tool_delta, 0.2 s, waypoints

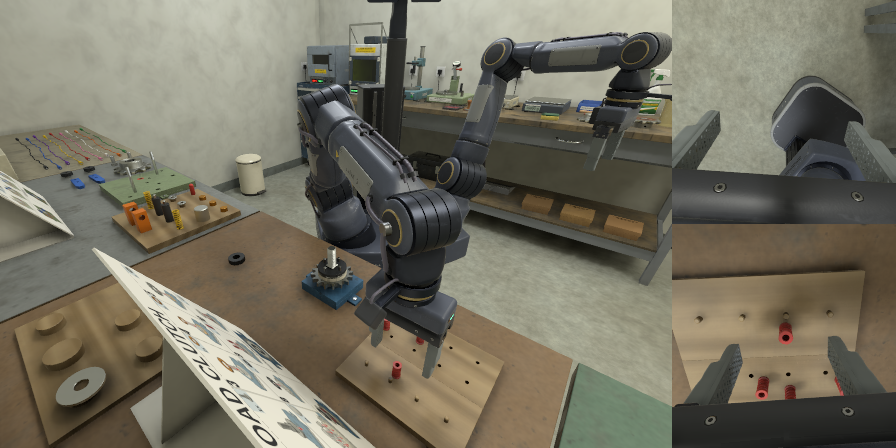R 92 399 315, 0 100 1, -78 -1 62, 75. L 620 243 724, 0 100 0, -79 0 -61, 110. Base. Camera 464, -1 49 87, 100 1 0

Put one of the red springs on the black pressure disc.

R501501502500500500500 L500500500 B500500500
